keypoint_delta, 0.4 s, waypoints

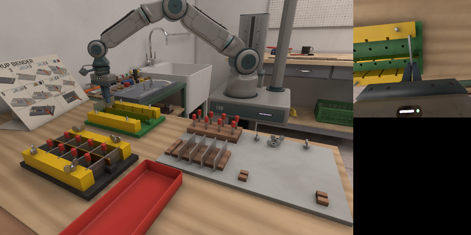R -326 286 874, 0 100 0, -88 0 47, 3. Base. Camera 371, -1 40 92, 100 3 0

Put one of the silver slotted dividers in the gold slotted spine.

R500511500495499502503499498 B500500500
